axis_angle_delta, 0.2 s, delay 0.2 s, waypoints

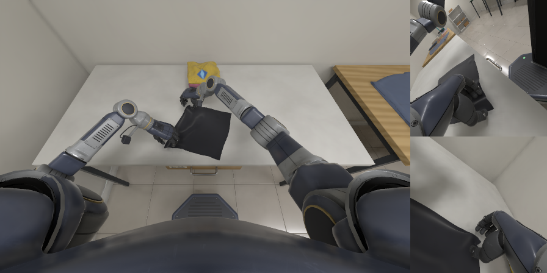R 635 94 830, 8 15 -99, 40 90 17, 36, tips 15 21 124, 21 72 126, 4 72 125, -12 72 121, -27 75 109. L 400 178 827, 0 0 -100, 14 99 0, 36, tips 15 -21 124, 21 -72 125, 4 -72 126, -12 -73 121, -28 -74 110. Base. Head 0 60. Camera 101 1 1415, 50 0 -87, 0 -100 0

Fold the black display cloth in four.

right position: 0.0 0.0 0.0; rotation: -0.27 0.61 0.75 0.3; gripper: 3.6; thumb: 0.0 0.0 0.0; index: 0.0 0.0 0.0; middle: 0.0 0.0 0.0; ring: -0.1 -0.1 0.1; little: 0.0 0.0 0.0
left position: 0.0 0.0 0.1; rotation: 0.02 0.89 -0.46 0.6; gripper: 3.6; thumb: 0.0 0.0 0.0; index: 0.0 0.0 0.0; middle: 0.0 0.0 0.0; ring: 0.0 0.0 0.0; little: 0.0 0.0 0.0
base: 0.0 0.0 0.0
head: 0.1 -0.1
